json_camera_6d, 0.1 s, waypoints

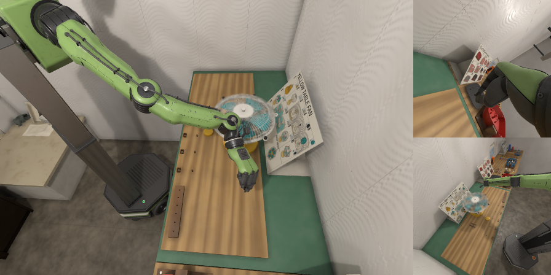R 132 168 719, -3 93 38, 47 35 -81, 0, tips 16 36 124, 17 57 126, 6 45 63, -10 43 56. Base. Camera 887, -7 -61 -79
{"arm": {"position": [0.132, 0.168, 0.719], "rotation": [0.881, -0.151, 0.449, 0.472, 0.348, -0.810], "gripper": 0.000, "thumb": [0.016, 0.036, 0.124], "index": [0.017, 0.057, 0.126], "middle": [0.006, 0.045, 0.063], "ring": [-0.010, 0.043, 0.056]}, "base": [0.000, 0.000, 0.000]}

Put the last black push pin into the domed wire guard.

{"arm": {"position": [0.129, 0.145, 0.701], "rotation": [0.959, -0.080, 0.270, 0.277, 0.445, -0.852], "gripper": 0.000, "thumb": [0.018, 0.053, 0.118], "index": [0.020, 0.040, 0.119], "middle": [0.006, 0.045, 0.063], "ring": [-0.010, 0.042, 0.056]}, "base": [0.000, 0.000, 0.000]}
